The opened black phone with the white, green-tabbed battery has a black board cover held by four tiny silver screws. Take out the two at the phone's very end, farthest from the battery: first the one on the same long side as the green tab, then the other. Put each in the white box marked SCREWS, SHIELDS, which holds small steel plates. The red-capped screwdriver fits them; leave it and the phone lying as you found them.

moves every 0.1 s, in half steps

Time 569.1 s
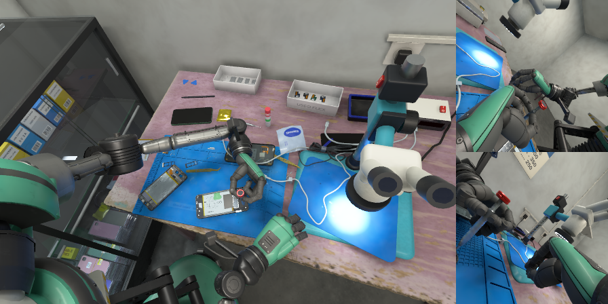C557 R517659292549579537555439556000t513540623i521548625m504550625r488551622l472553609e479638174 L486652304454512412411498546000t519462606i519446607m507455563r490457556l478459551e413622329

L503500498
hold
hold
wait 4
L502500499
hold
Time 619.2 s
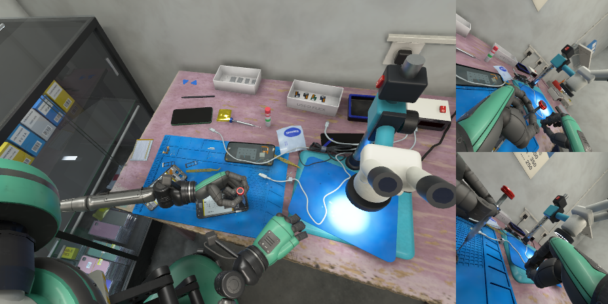C557 R517659292549579537555439556000t513540623i522548625m504550625r488551622l472553609e479638174 L490650305580512441441498419000t519462606i519446607m507455563r490457556l478459551e356628300

L501500502501536502500
L501500502500536500500
L500500500500538500500t501485491
L500498500501538502500
L500500500501536502500
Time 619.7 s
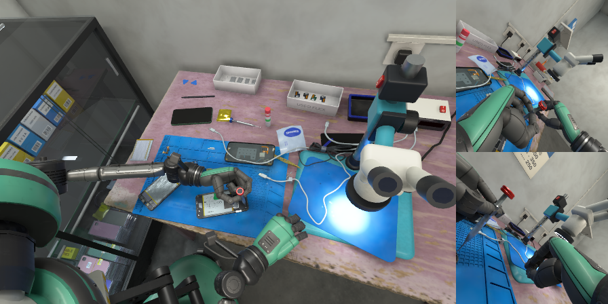C557 R517659292549579537555439556000t513540623i522548625m504550625r488551622l472553609e479638174 L489650304555512417417498444000t518462606i519446607m507455563r490457556l478459551e363623318

L501500502501536502500
L501500502500536500500
L500500500500536500500
L502500499501536502500
L503498500501536502500
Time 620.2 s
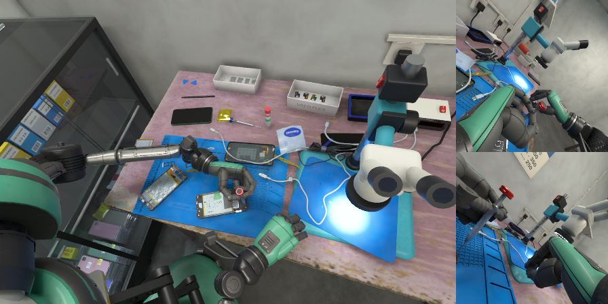C557 R517659292549579537555439556000t513540623i522548625m504550625r488551622l472553609e479638174 L488650304524512404403498476000t518462606i519446607m507455563r490457556l478459551e375622327

L503498500501536502500
L502500499500538500500
Ri500502500 L502500499500538500500
L502498499501536502500
L500498500501536502500
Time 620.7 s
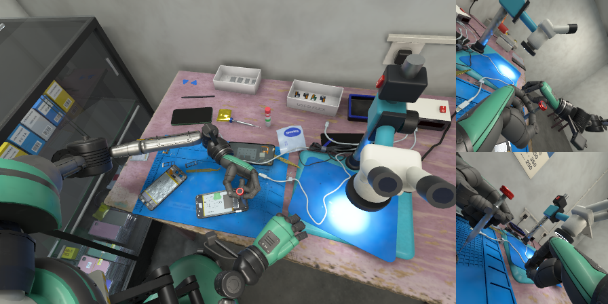C557 R517659292549579537555439556000t513540623i521548625m504550625r488551622l472553609e479638174 L487649304490512401401498510000t518462606i519446607m507455563r490457556l478459551e391623330

L500500500500536500500
L502498499500536500500
L500498497503536500500
L500502497503530500500
L502504499500520500500
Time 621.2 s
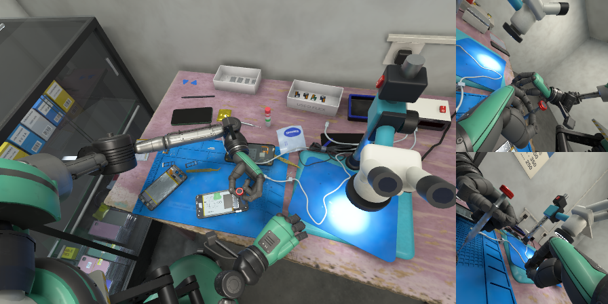C557 R517660292549579537556439556000t513540623i521548625m504550625r488551622l472553609e479638174 L486649304459512410409498541000t518462606i519446607m507455563r490457556l478459551e409622330

L500506500500510500500
L500506500
L500506500
L499504498
hold
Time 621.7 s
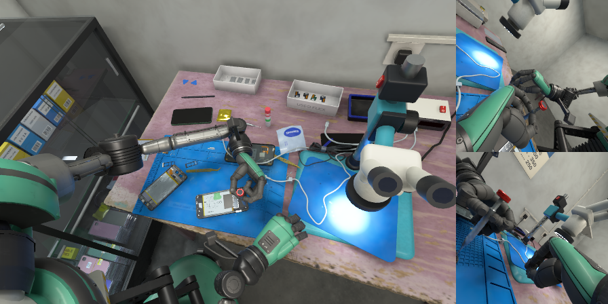C557 R517659292549579537555439556000t513540623i521548625m504550625r488551622l472553609e479638174 L486651304455512412411498546000t518462606i519446607m507455563r490457556l478459551e413622329

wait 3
Ri500503500
hold
hold
L500500503
L500502503
hold
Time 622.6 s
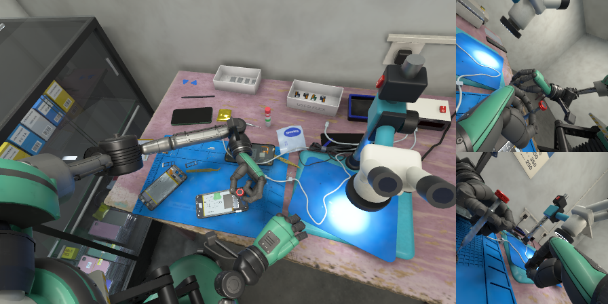C557 R517660292549579537555439556000t513540623i521548625m504550625r488551622l472553609e479638174 L486651304455512412411498545000t518462606i519446607m507455563r490457556l478459551e413622329

L500502500
L500504500
L499504498
L499502498
L500502500
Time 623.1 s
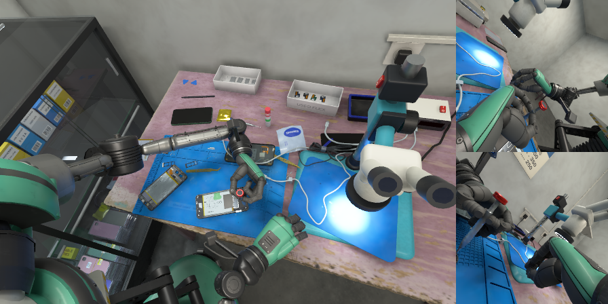C557 R517659292549579537555439556000t513540623i521548625m504550625r488551622l472553609e479638174 L486652304455512412411498545000t518462606i519446607m507455563r490457556l478459551e413622329

L502504499
L502506496
hold
hold
hold
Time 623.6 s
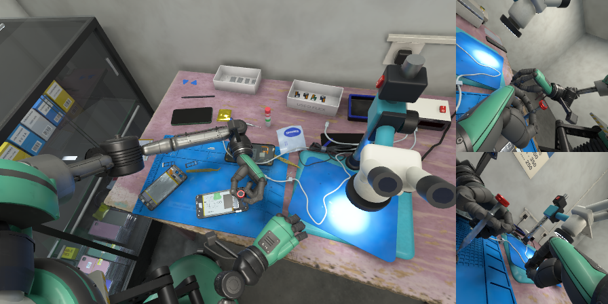C557 R517659292549579537555439556000t513540623i521548625m504550625r488551622l472553609e479638174 L486652303455513412411498545000t519462606i519446607m507455563r490457556l478459551e414622329

L498504501500492500500
L498504501500484500500
L498504501500478500500
L498504501498472501500
L498504501498470501500e439502504
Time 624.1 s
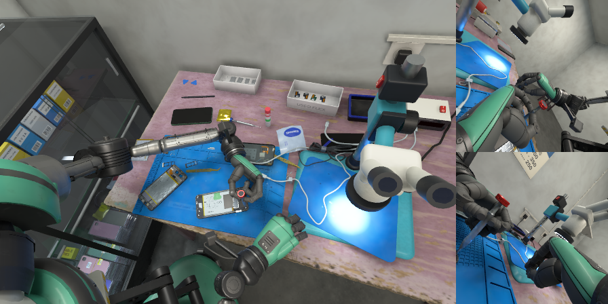C557 R517659292549579537555439556000t513540623i521548625m504550625r488551622l472553609e479638174 L487653303471513405404499529000t519462606i519446607m507455563r490457556l478459551e405624329

L498504501500470500500
L498504501500470500500
L498504501498468501500
L497504500498468501500
L497504500498470501500
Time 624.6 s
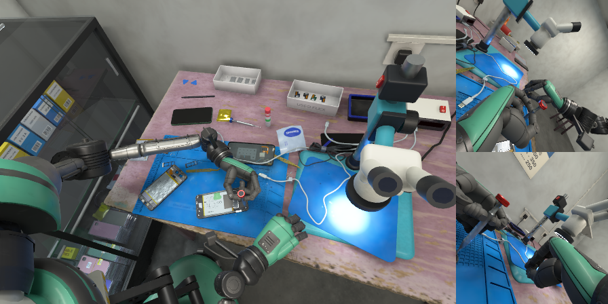C557 R517659292549579537555439556000t513540623i521548625m504550625r488551622l472553609e479638174 L488653303499513401400498501000t519462606i519446607m507455563r490457556l478459551e389624329

L498504501500470500500
L498504501500468500500
L498504501498468501500
L498504501497470500500e455496485
L499504498499470498500
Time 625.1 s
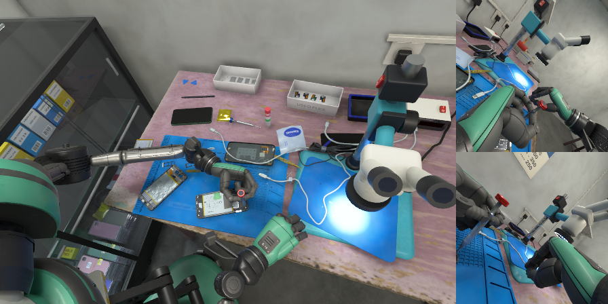C557 R517659292549579537555439556000t513540623i521548625m504550625r488551622l472553609e479638174 L488653304526512404404498473000t519462606i519446607m507455563r490457556l478459551e376623326

L499504498500470500500
L500504500500470500500
L498504501499470498500
L497504500497468500500
L497504500498468501500
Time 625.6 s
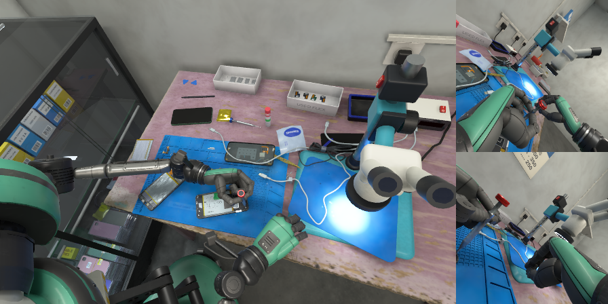C557 R517659292549579537555439556000t513540623i521548625m504550625r488551622l472553609e479638174 L489653304552512415415498447000t519462605i519446607m507455563r490457556l478459551e366624318

L500504500500470500500
L500504500500470500500
L498504501500470500500
L498504501499468498500
L498504501499468498500
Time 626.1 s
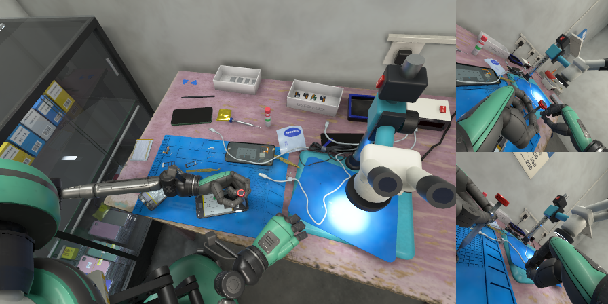C557 R517659292549579537555439556000t513540623i521548625m504550625r488551622l472553609e479638174 L490653305573512433433499426000t519462606i519446607m507455563r490457556l478459551e359628306

L499502498500470500500
L500504500500470500500
L498504501497468500500
L498504501497468500500
L498504501500470500500
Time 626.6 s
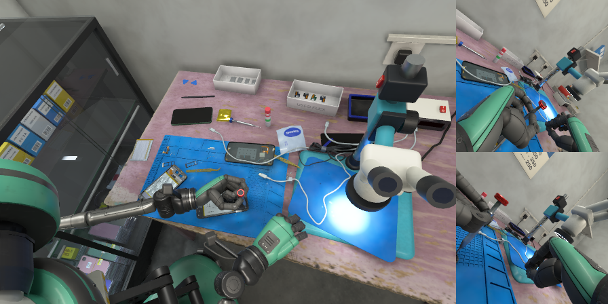C557 R517659292549579537555439556000t513540623i521549625m504550625r488551622l472553609e479638174 L490653305589512456456498410000t519462605i519446607m507455563r490457556l478459551e357632287

L498504501500470500500
Ri501502500 L498504501500470500500
L500504500500474500500
L500504500500480500500
L500504503500488500500
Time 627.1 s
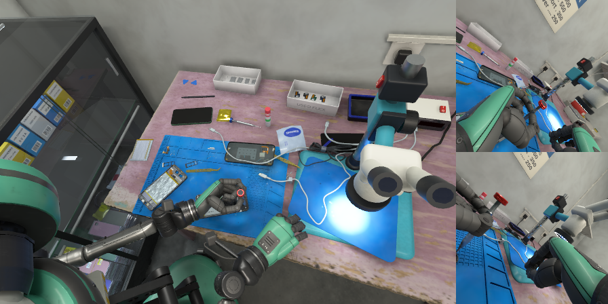C557 R517659292549579537555439556000t513540623i522548625m504550625r488551622l472553609e479638174 L490653306596512476476499403000t519462605i519446607m507455563r490457556l478459551e363634261

hold
hold
hold
L500500500
L500498500
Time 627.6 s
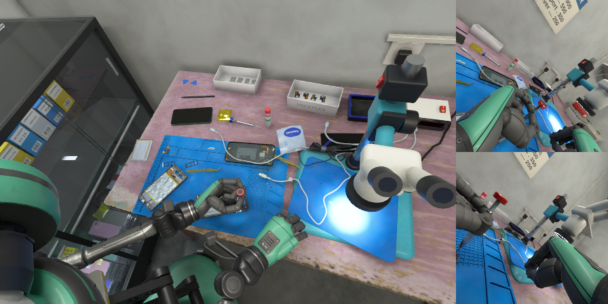C557 R517659292549579537555439556000t513540623i522548625m504550625r488551622l472553609e479638174 L490653306597513477477499403000t519462605i519446607m507455563r490457556l478459551e364634259

L500494500
L500490500
L500488500500508500500
L500488500500518500500
L500490500500528500500
